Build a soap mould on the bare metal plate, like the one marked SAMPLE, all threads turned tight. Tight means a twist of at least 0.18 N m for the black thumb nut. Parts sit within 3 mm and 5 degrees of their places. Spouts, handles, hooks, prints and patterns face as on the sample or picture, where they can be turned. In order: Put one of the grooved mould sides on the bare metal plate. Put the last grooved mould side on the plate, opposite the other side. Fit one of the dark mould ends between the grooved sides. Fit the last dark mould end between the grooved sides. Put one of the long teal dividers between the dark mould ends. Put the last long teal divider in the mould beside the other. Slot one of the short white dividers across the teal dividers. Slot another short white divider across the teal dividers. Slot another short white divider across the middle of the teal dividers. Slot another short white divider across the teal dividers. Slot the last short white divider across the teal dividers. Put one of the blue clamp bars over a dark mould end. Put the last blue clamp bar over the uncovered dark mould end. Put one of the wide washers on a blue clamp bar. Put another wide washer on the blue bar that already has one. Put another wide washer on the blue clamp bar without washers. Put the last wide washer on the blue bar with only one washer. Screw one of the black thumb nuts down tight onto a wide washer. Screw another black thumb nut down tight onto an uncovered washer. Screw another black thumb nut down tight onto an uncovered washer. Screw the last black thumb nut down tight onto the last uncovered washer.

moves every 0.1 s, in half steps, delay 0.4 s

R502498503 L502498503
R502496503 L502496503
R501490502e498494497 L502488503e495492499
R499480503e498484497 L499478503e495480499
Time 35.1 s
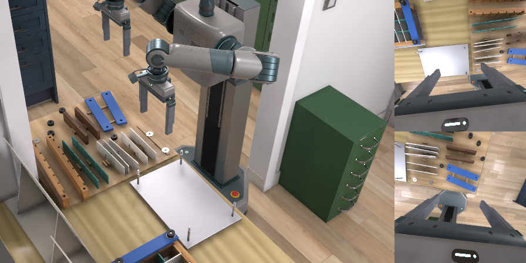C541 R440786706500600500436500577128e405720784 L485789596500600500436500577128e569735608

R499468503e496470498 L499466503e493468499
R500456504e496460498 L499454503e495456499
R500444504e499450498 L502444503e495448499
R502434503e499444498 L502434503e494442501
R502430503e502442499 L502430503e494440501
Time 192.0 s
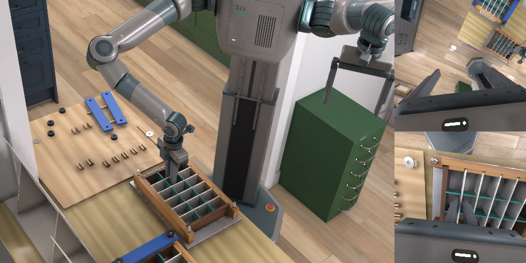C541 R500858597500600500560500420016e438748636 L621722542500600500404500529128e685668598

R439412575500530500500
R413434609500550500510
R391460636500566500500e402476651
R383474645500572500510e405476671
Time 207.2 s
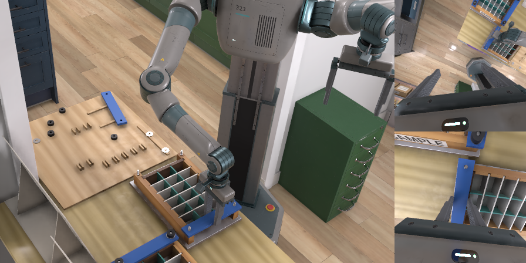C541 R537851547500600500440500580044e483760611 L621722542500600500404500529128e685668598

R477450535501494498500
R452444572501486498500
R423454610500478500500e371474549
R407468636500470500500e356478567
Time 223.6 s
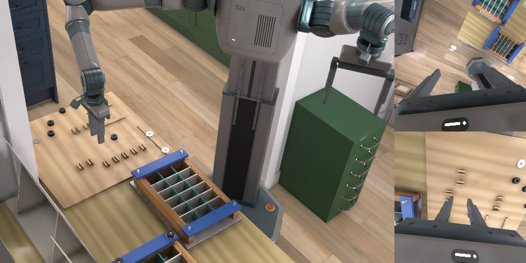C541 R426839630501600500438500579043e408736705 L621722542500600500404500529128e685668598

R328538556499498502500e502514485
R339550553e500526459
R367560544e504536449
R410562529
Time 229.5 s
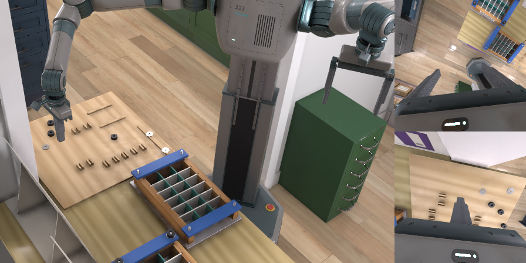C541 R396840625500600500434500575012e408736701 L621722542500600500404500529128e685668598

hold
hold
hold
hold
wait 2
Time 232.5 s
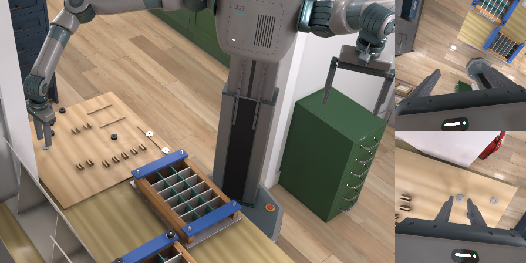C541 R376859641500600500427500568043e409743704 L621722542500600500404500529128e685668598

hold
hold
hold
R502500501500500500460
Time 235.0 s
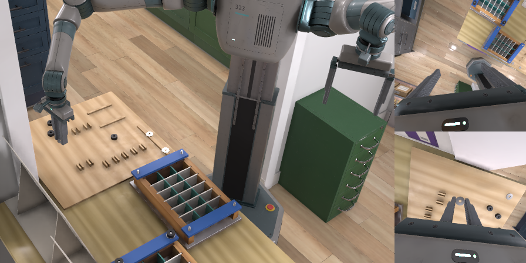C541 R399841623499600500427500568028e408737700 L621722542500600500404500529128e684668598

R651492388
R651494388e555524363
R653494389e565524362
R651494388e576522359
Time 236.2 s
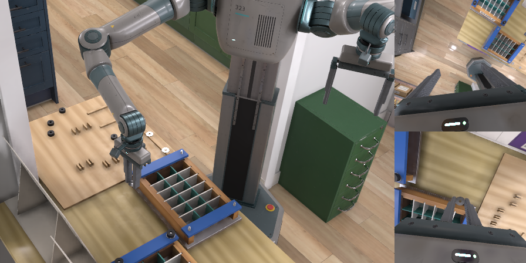C541 R470838569500600501427500568028e432746641 L621722542500600500404500529128e685668598

R637512401499500502500
R618516413
R586522438
R554524462496500500500
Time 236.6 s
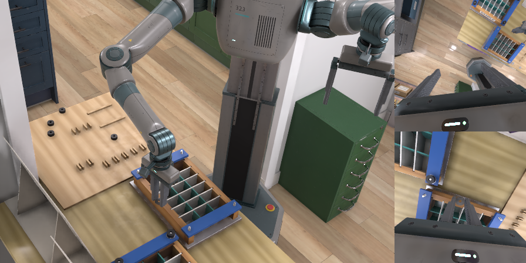C541 R494839550500600501427499568028e453750622 L621722542500600500404500529128e685668598

R523520483
hold
R500502500
hold
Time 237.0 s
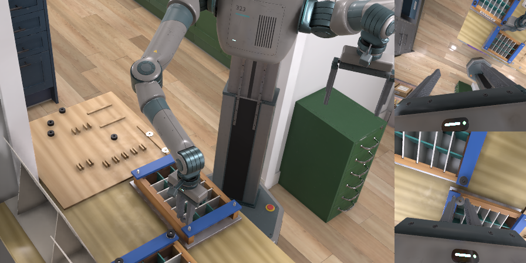C541 R515841535499600502427498568028e479752609 L622722542500600500404500529128e685668598

hold
hold
R500500504502500501500
R497500505503500502500
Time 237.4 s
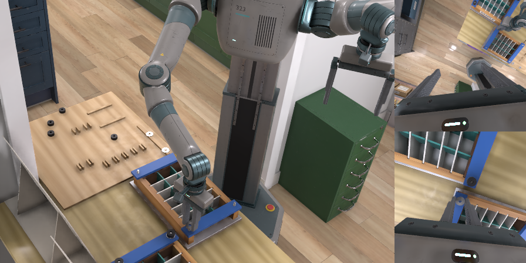C541 R517844533500600500427500568028e483754609 L621722542500600500404500529128e685668598

R497502505502500501500
R498504503500500500500
R498506503498500499500
R498506503
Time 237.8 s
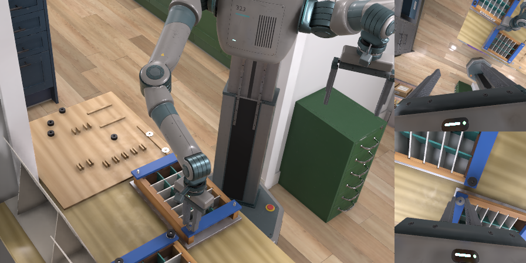C541 R518844533500600500427500568028e484754608 L622722542500600500404500529128e685668598

R498506503
R498504503
R498504503
hold
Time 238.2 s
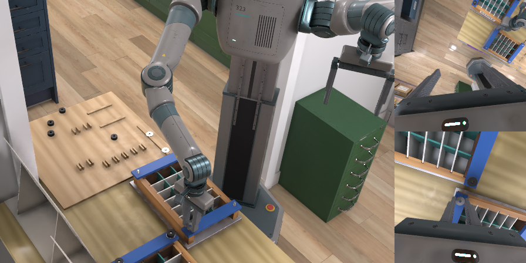C541 R518845533499600501427499568028e485755608 L621722542500600500404500529128e685668598

hold
R498498503
R498494503
R497490505
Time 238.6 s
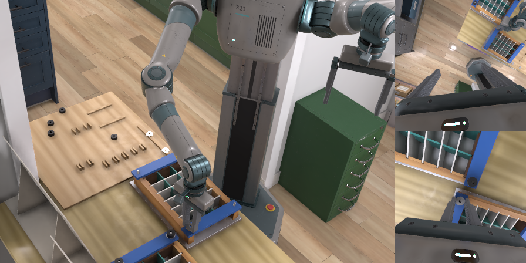C541 R518846533499600500427499568028e485755608 L621722542500600500404500529128e685668598

R497490505502500501500
L499496506
R500496504500500500500
R500502504498500499500
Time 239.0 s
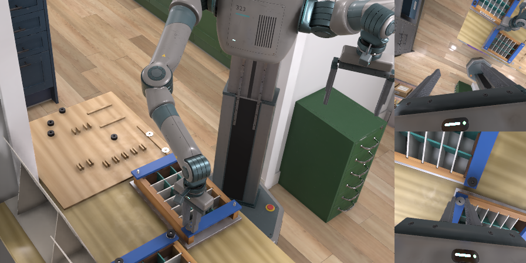C541 R518846533499600500427499568028e485755608 L621722542500600500404500529128e685668598

R498506503
R498506503
R498504503
R500502504
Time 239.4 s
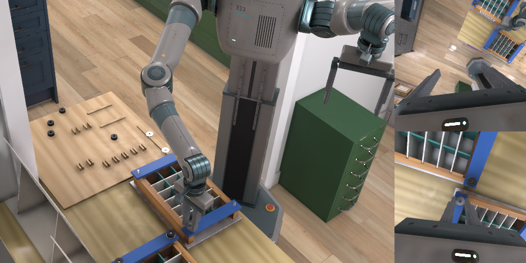C541 R518845533499600501427499568028e485754608 L621722542500600500404500529128e685668598

hold
hold
hold
hold
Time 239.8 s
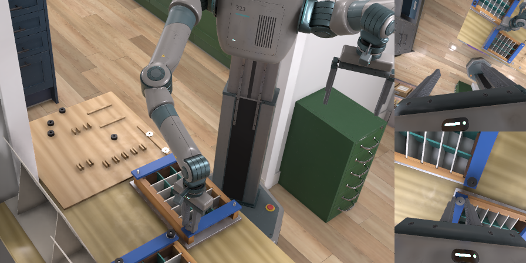C541 R517846533500600500427499568028e484755608 L621722542500600500404500529128e685668598

R498498503
R497498505
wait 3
R498504503
R498510503
R498514503
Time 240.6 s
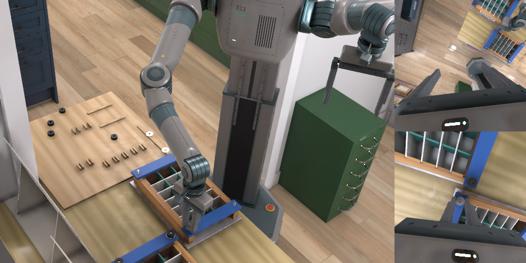C541 R517846533500600500427500568028e484755609 L621722542500600500404500529128e685668598

R498512503
hold
R498502503
hold
hold
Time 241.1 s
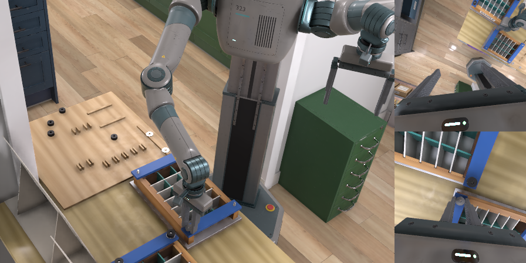C541 R517848533500600500427499568028e485756609 L621722542500600500404500529128e685668598

R498498503500500500510
hold
hold
hold
R496490507
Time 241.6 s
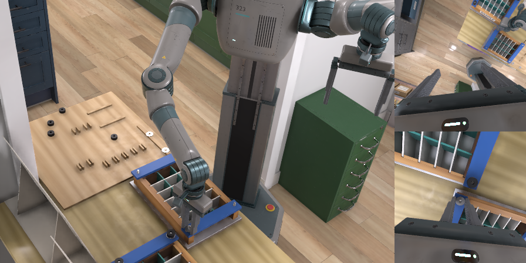C541 R517849533500600500427500568028e485757609 L621722542500600500404500529128e685668598

R489474512e481480501
R464464530500500500505
R429462556
R395474583
R370484603
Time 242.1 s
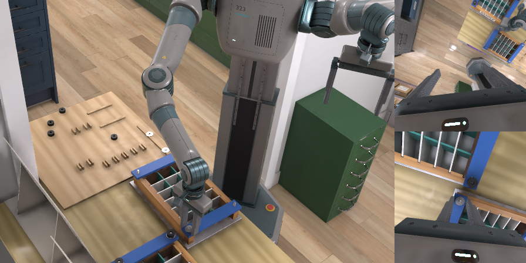C541 R517849533500600500427499568038e485757609 L621722542500600500404500529128e685668598

R358494612e346492592
R352500618e353490600
R352504618501500498500e363484606
R351504620
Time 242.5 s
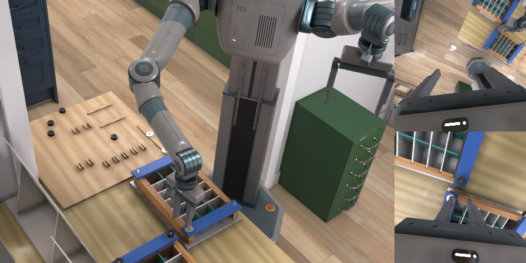C541 R509844539499600500427499568043e471753613 L622722542500600500404500529128e685668598

R352504618
R351504620
R352504618
R350504617e417482625
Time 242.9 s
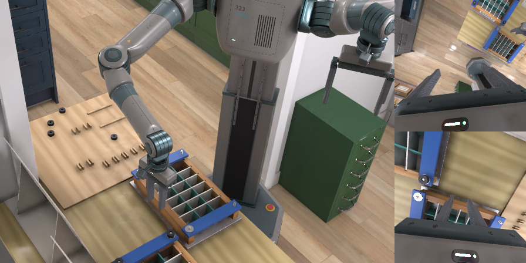C541 R486844557499600500427500568043e446751629 L621722542500600500404500529128e685668598

R350504617e426478626
R350504617e436474620
R353504617e444474622
R353504617e453476618
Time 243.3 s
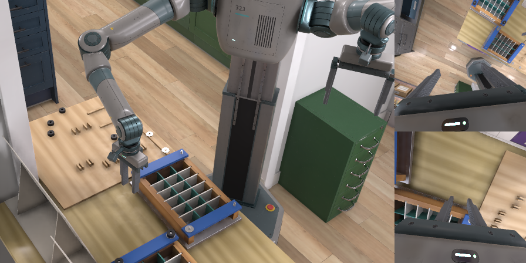C541 R462844575500600500427500568043e428749649 L621722542500600500404500529128e685668598

R353504617500492500500e460474618
R352504618500478500500
R352504618500458500500
R353502617501436503500
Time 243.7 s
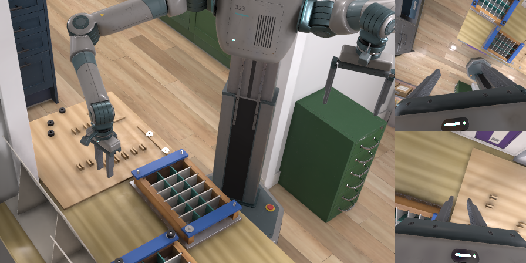C541 R438846594500600500427500568043e416745669 L621722542500600500404500529128e685668598

R353502617501420503500
R351502616499410502500
R354502615500406500500
R355502613500406500500
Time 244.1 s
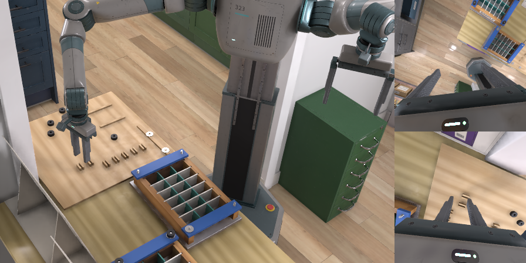C541 R415847612501600500420501561043e410741689 L621722542500600500404500529128e685668598

R359502611499408502500e498490540
R361504610499410502500e499496527
R366508606499414502500e500502512
R373516602501416503500
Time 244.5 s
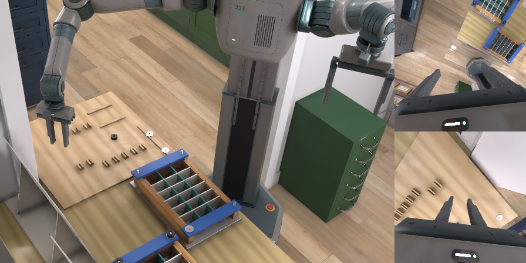C541 R391847630500600500402501520043e408738703 L621722542500600500404500529128e685668598

R383528592501422503500
R414542571501440503500
R446548545501460503500
R476538521
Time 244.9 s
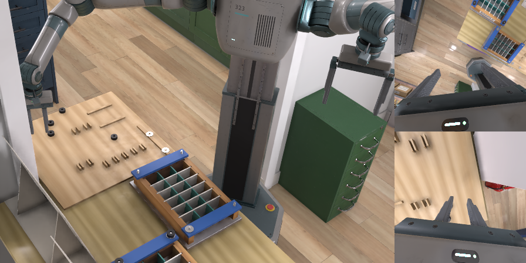C541 R371848645501600500403501476043e408737709 L621722542500600500404500529128e685668598

hold
R499506502
R502500504499498502500
hold
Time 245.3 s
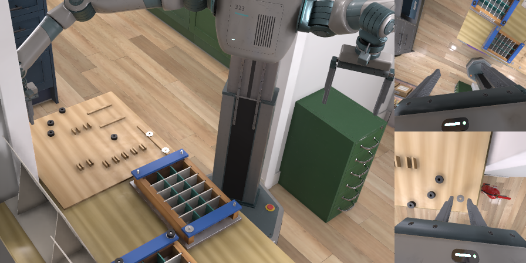C541 R353855659501600500421501439043e409743706 L621721542500600500404500529128e685668598

hold
hold
R505506499
R506516497
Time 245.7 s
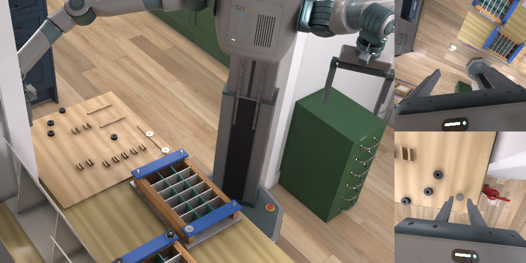C541 R351857660500600500423500436043e409745704 L621722542500600500404500529128e685668598

R506528497
R505532499
R504530500
R504526500500500500500
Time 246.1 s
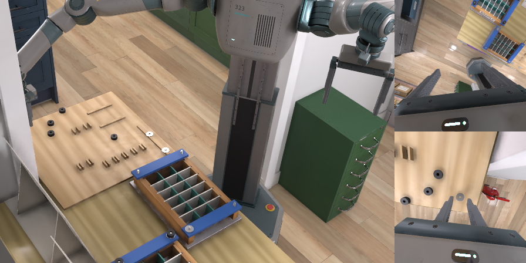C541 R351858661500600500423500436043e409745705 L621722542500600500404500529128e685668598

hold
R504508500
hold
hold
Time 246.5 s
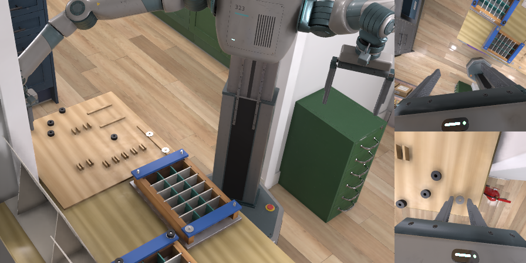C541 R352863660500600500423500436043e410749702 L621722542500600500404500529128e685668598

hold
R503502502500500500460
R503502502500500500460
R503502502500500500460
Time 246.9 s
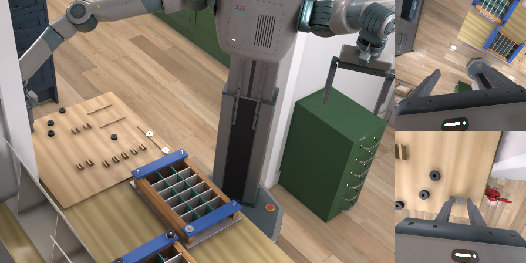C541 R352865660500600500423500436043e411750701 L621722542500600500404500529128e685668598

hold
hold
hold
hold
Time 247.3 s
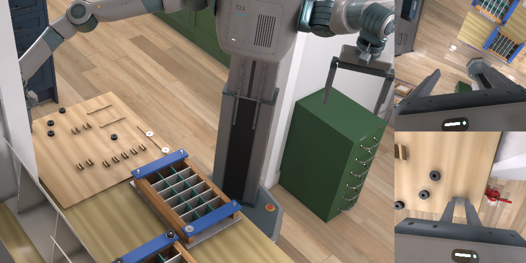C541 R352865660500600500423500436029e411750701 L621722542500600500404500529128e684668598

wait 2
R502484501
R504462500
R511422497
R526390492
R560378476
R595386458
R629418443
R650448431
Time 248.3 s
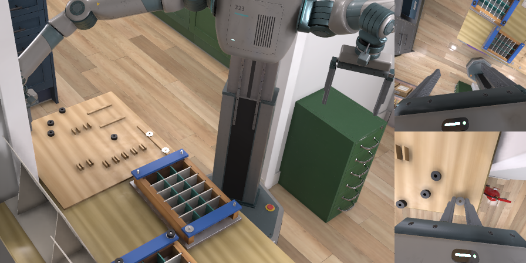C541 R352861660500600500423500436028e410747703 L620722542500600500404500529128e685668598

R660472425e497480501
R664482423e497492485
R665486424
R667486425
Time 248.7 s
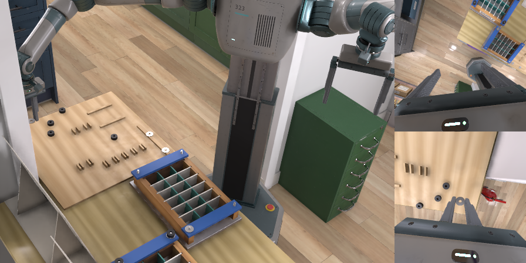C541 R364843654499600500423499436028e408735715 L621721543500600500404500529128e685668598

R667488425
R668488423
R666488422
R666490422
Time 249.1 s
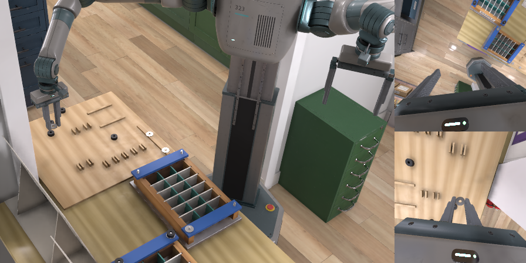C541 R386840643499600500423499436028e408732715 L621722542500600500404500529128e684668598

R665490424e509526399
R665492424e515530389
R665492424e522530377
R664494426e530536370
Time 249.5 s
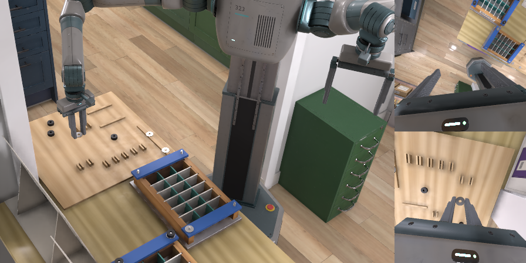C541 R415838630499600500423500436028e408735707 L621721542500600500404500529128e684668598

R665496424e539536363
R664498426
R664498426
R664498426
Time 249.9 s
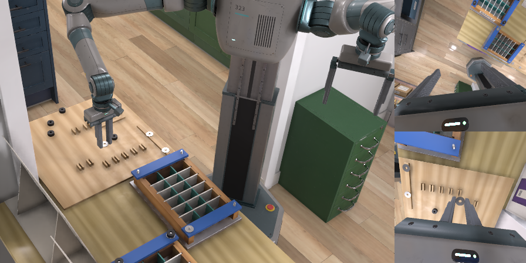C541 R441837617500600500423500436028e410740691 L621722542500600500404500529128e684668598

R665500424
R665502424e593534357
R664504426e604532361
R664504426498500499500e612528368
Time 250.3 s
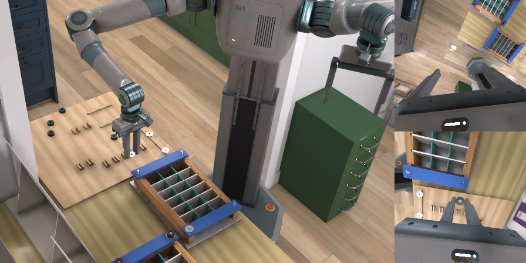C541 R467837605500600500423500436028e416745669 L621722542500600500404500529128e685668598

R664504426e621528376
R664504426
R663504425
R663504425
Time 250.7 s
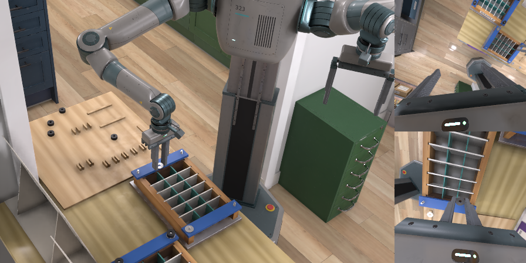C541 R493837592500600500423500436028e430751646 L621722542500600500404500529128e685668598

R662506426
R659506427e658516417
R647510432e652510430
R628514442496500500500
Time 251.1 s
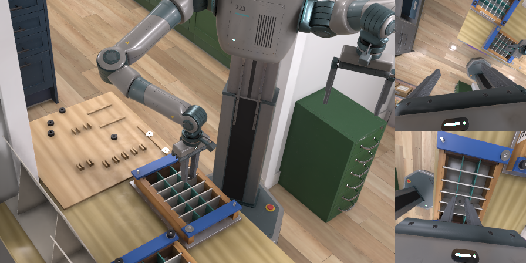C541 R519838580500600500423500436028e450756627 L621722542500600500404500529128e685668598

R591520457
R556522474498500499500
R525518489
hold
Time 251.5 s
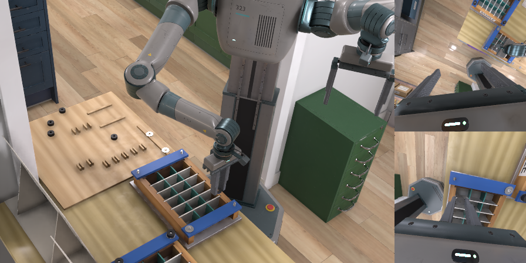C541 R544840568500600501423500436028e474759614 L621722542500600500404500529128e685668598

hold
hold
hold
R498500503
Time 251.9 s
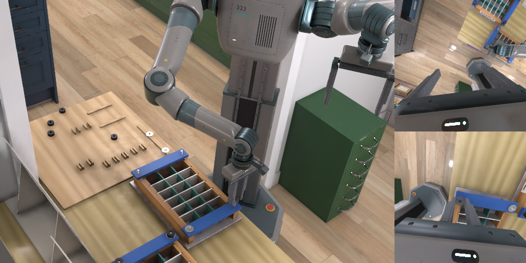C541 R556843562500600500423500436028e487760610 L622722542500600500404500529128e685668598

R495500504497500501500
R494504506
R497506505500500500500
R499508506501500498500
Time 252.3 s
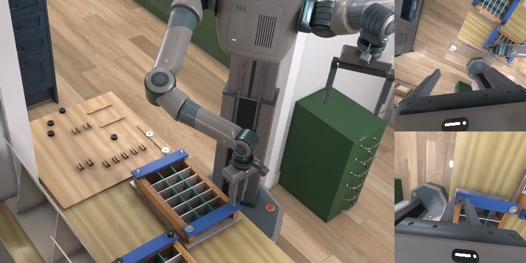C541 R557844562500600500423500436028e488761610 L621722542500600500404500529128e685668598

R500508504
R499506502
R499506502
hold
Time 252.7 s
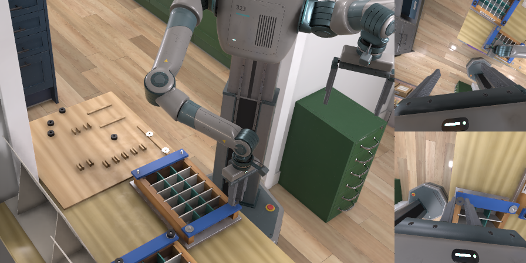C541 R556845562500600499423499436028e487761610 L621722542500600500404500529128e685668598

hold
hold
hold
hold
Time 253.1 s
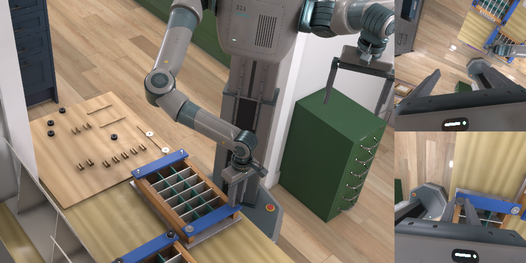C541 R556846562500600500423500436028e487762610 L621722542500600500404500529128e685668598

hold
R497498501
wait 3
R498504503
R498510503
R498514503
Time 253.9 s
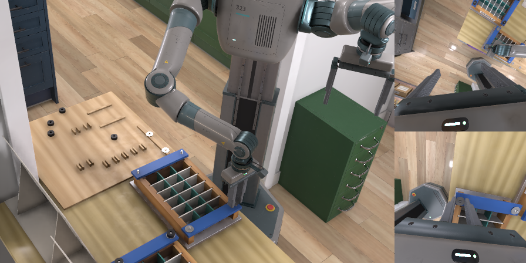C541 R556846562500600500423500436028e488762610 L621722542500600500404500529128e685668598

R498512503
hold
hold
hold
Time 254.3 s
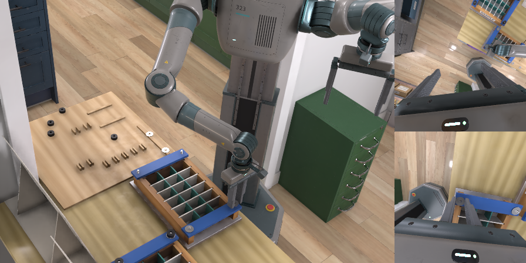C541 R556847562500600500423500436028e488763611 L621722542500600500404500529128e685668598

hold
R499498502500500500510
hold
hold
hold
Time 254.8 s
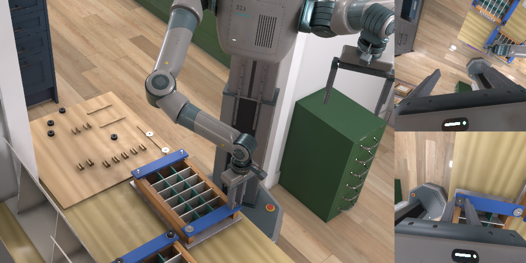C541 R556849562500600500423500436028e488764611 L621722542500600500404500529128e685668598

R497490505
R492474509
R472462528500494500500
R444456553500482500497
R415462580500468500500e391474530
